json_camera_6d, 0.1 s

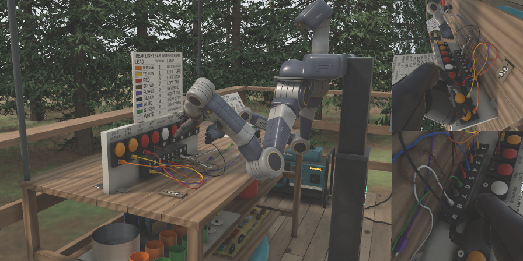R 66 56 1912, -44 44 78, -77 26 -58, 1, tips 15 36 124, 16 59 125, 7 45 63, -10 42 56, -22 42 51. L -54 11 1287, -63 63 46, -46 18 -87, 13, tips 15 -27 124, 15 -67 126, 6 -44 74, -10 -41 66, -21 -39 59. Base. Camera 556, 0 -98 -20
{"right": {"position": [0.066, 0.056, 1.912], "rotation": [0.463, 0.859, -0.218, -0.767, 0.265, -0.584], "gripper": 0.001, "thumb": [0.015, 0.036, 0.124], "index": [0.016, 0.059, 0.125], "middle": [0.007, 0.045, 0.063], "ring": [-0.010, 0.042, 0.056], "little": [-0.022, 0.042, 0.051]}, "left": {"position": [-0.054, 0.011, 1.287], "rotation": [0.624, 0.760, -0.180, -0.464, 0.176, -0.868], "gripper": 0.013, "thumb": [0.015, -0.027, 0.124], "index": [0.015, -0.067, 0.126], "middle": [0.006, -0.044, 0.074], "ring": [-0.010, -0.041, 0.066], "little": [-0.021, -0.039, 0.059]}, "base": [0.000, 0.000, 0.000]}

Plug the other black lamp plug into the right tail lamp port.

{"right": {"position": [0.028, 0.049, 1.869], "rotation": [0.544, 0.830, -0.123, -0.655, 0.329, -0.681], "gripper": 0.000, "thumb": [0.017, 0.048, 0.120], "index": [0.018, 0.046, 0.121], "middle": [0.007, 0.045, 0.063], "ring": [-0.011, 0.043, 0.055], "little": [-0.022, 0.042, 0.051]}, "left": {"position": [-0.054, 0.011, 1.286], "rotation": [0.624, 0.760, -0.180, -0.464, 0.175, -0.868], "gripper": 0.013, "thumb": [0.015, -0.027, 0.124], "index": [0.015, -0.067, 0.126], "middle": [0.006, -0.044, 0.074], "ring": [-0.010, -0.041, 0.065], "little": [-0.021, -0.038, 0.059]}, "base": [0.000, 0.000, 0.000]}
